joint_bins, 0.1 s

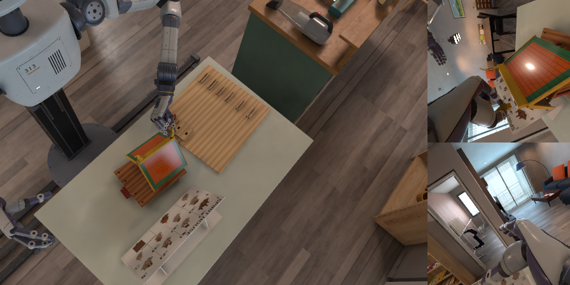R joints -2 67 26 135 -125 47 -79, 507 -299 619, 60 74 -30, 80 -58 14, 96, tips 15 -12 123, 21 106 124, 4 106 125, -13 107 122, -28 104 102. L joints 29 71 -55 125 65 -17 -70, 489 181 320, 82 -13 -56, 16 99 -1, 4, tips 16 -32 125, 16 -59 126, 7 -44 66, -10 -41 59, -20 -38 54. Torso joints 904. Base. Camera 838 -230 1581, -15 36 -92, 76 64 13

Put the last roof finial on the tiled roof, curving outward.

128 128 128 128 128 128 128 255 128 128 128 128 128 128 128 128 128 128 128 128 128 128 128 130 129 125 127 137 130 120 0 128 128 128 128 128 128 128 128 128 128 128 128 128 128 128 128 128 128 128
